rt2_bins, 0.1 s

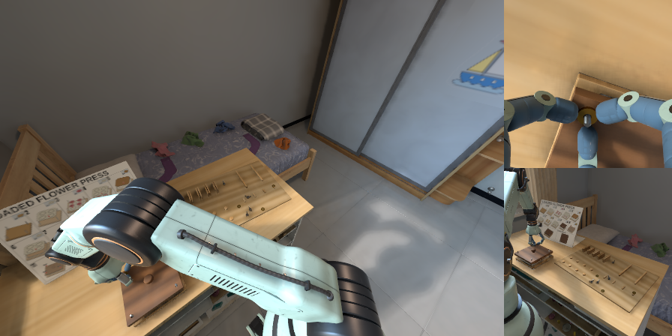R 445 409 55, -1 0 -100, -19 -98 0, 18, tips 0 -18 132, 14 8 132, -14 8 132. Base. Camera 36 161 751, 57 -43 -70, -60 -80 0

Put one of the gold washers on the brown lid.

0 128 128 128 128 128 128 205 128 128 129 128 129 129 127 129 129 128 128 128
